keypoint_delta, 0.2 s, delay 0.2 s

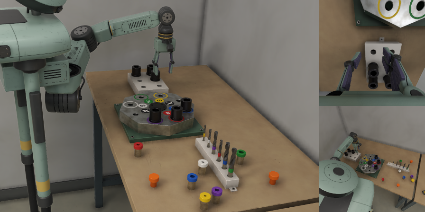R 52 657 1692, 0 100 0, -96 0 -29, 57. Base. Camera 787, 2 44 90, 100 -5 0

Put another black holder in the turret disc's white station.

R471511577500500502500500502
